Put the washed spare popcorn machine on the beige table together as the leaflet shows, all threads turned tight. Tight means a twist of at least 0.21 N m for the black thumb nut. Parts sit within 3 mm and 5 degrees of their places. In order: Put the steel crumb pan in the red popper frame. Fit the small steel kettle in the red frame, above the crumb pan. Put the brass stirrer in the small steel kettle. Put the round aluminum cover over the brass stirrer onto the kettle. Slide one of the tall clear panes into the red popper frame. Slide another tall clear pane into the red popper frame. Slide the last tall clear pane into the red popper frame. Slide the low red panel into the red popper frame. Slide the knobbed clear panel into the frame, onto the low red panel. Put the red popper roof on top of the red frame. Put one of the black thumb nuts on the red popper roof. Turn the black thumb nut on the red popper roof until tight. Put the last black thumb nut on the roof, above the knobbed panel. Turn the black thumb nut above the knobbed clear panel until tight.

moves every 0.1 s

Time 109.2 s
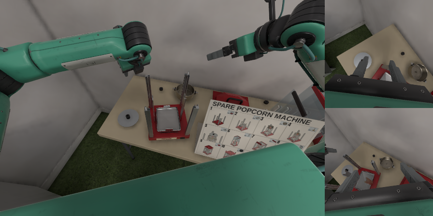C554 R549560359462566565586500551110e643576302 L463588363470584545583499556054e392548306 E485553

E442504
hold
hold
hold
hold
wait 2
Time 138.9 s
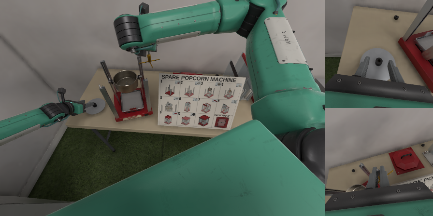C554 R484575387517562577598500479007e569533357 L390651369519562576597499476048e353572249 E476554

R448506491501503500500e438479498
R451514491500502500500e441497498
R454522491500502501500e446512499
R458527492500502501500e450519498
R466526493e459520497
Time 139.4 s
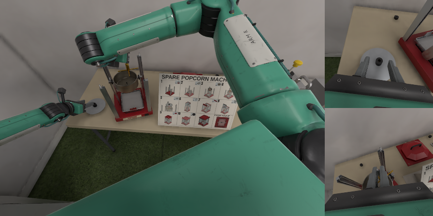C554 R461584383521561576597500474007e539531356 L390651369519562576597499476048e354572249 E476554

R475523494500501500500e468516496
R486522496
R495524498
R500524499500500501500
R502522500
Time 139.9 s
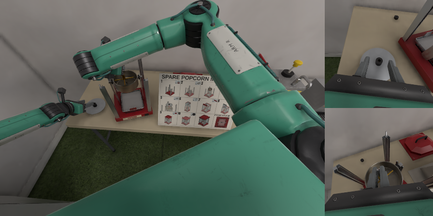C554 R453597382521561576596500473007e529539355 L390651369519562576597499476048e354572249 E476554

R502515499
R501507499
hold
hold
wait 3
R503499500
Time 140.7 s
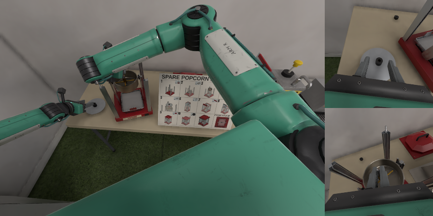C554 R453602382521561576596500473007e529542355 L390651369519562576597499476048e354572249 E476554

hold
hold
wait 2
R503500499
R505501500
R505503500
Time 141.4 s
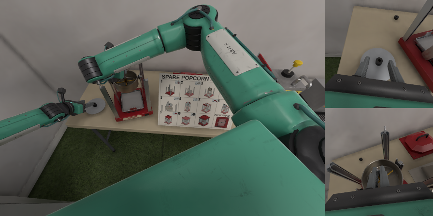C554 R454602382521561576596500473007e530542355 L390651369519562576597499476048e354572249 E476554

R503504500
R502504500
R501505499
R501505499
R501504499
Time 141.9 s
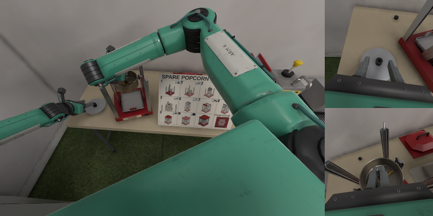C554 R454605382521561576596500473007e530544355 L390651369519562576597499476048e354572249 E476554

R501504499
R501504499
R502502499
R502500499
hold
hold
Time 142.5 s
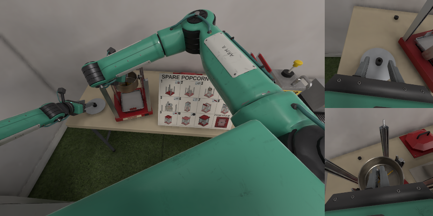C554 R454607382521561576596500473007e530545356 L390651369519562576597499476048e354572249 E476554

R501499500499500500519
hold
hold
hold
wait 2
R500490493 L505506506
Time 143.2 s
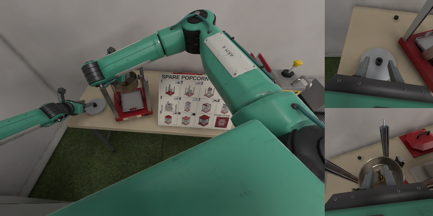C554 R454607382521562576596500473026e530545356 L390651369519562576597499476048e354572249 E476554

R498479487 L508514513501500500500
R497469485e495480496 L509517514
R497465486e494467493 L507518510
R499476491e495474494 L504515506500500500500
R501491496 L503514502
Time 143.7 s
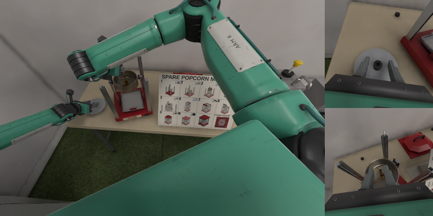C554 R452594376521562576596500473026e528533353 L393660375520561576597499476048e359579256 E476554

L502510502
L502506501
hold
L501499498
hold
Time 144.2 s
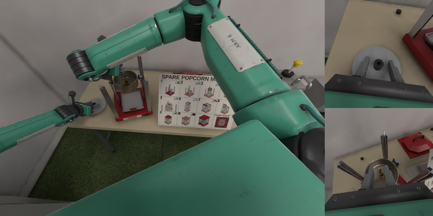C554 R452594376521562576596500473026e528533353 L393663376520561576597499476048e360581257 E476554

R501499500 L502499499500500500460
L502499500500500500460
L501499500500500500466
L501499499
hold
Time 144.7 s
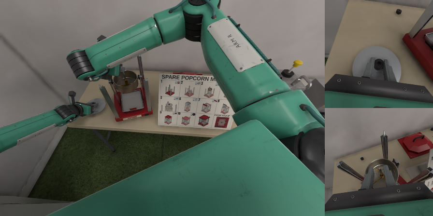C554 R452594376521562576596500473026e528533353 L393663376520561576597499476023e360581257 E476554

hold
hold
L502499499
L503499500
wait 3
R518497503 L503483499
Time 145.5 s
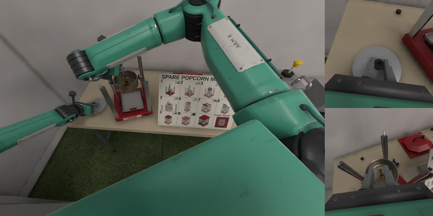C554 R453594376521562576596500473026e528533353 L394663376520562576597499476023e360581257 E476554

R535494507501499500500 L506465499
R548493510501498501500 L509452500
R554495510500498501506 L512447500e493468501
R555498511500498500500 L512445500e494464502
R555500511 L512446500e496465503
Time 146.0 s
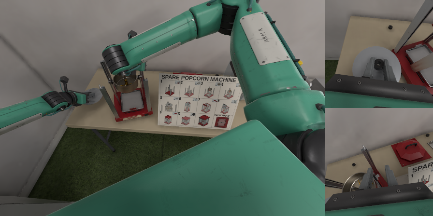C554 R479592382518561577597501477032e552530357 L398636376520562576597499476023e355567255 E476554

R555500511500499500500 L511446500e497468501
R555500510500498500500 L511446500e498466501
R556500510e559501491 L512445500e500467501
R556500511500499500500e557501487 L513445499e501469501
R555500511500498500500e557503483 L512444500e502469501
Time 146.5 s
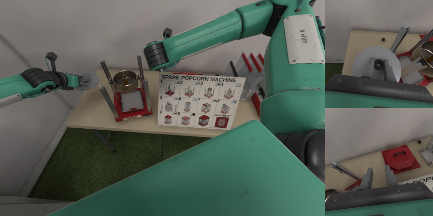C554 R508593388516562577598501479032e585530353 L403608376520562576597499476023e353550254 E476554

R554502510e558508479 L512447500e502472502
R555501510500499500500e557511476 L518450501e506475504
R554501510500498500500e555512472 L526458501e509478509
R555501511e555514467 L539474502500501500500
R555500511500498500500e550519464 L549490502
